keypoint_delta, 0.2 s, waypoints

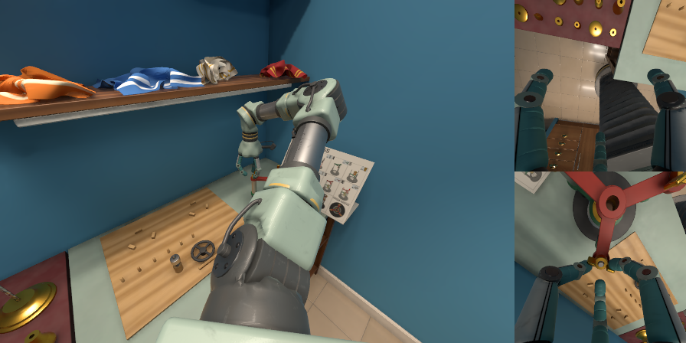R -25 405 634, 0 100 0, -41 0 -91, 30, tips 0 -22 146, 22 10 147, -20 11 147. L -422 309 -20, 0 100 0, 10 0 99, 142, tips 0 82 147, 71 -41 147, -71 -41 147. Base. Head -84 32. Camera 634, 0 53 85, 100 0 0

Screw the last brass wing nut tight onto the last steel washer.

R501501504508500487488499510t500499501i495502499m500500500 L500500500 B500500500
